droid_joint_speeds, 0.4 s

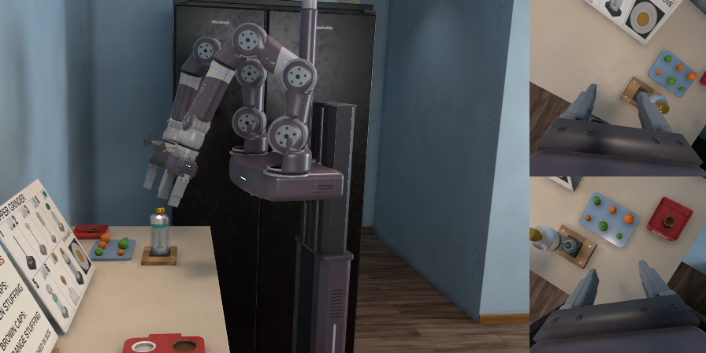R joints 25 -1 54 112 90 20 37, 367 -247 1064, 36 21 -91, 50 -86 0, 72. L joints -26 -8 53 110 -53 12 -91, 371 82 1098, 34 2 -94, 21 -98 5, 72. Torso joints 869. Base. Camera 608 1653 1456, -31 -93 -18, -95 31 4

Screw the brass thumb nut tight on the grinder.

[0.00, -0.01, 0.01, 0.00, 0.01, 0.00, 0.00, 0.24, 0.04, -0.15, 0.15, -0.03, -0.12, 0.00, 0.12, 0.23, 0.000, 0.000, 0.000, 0.000]
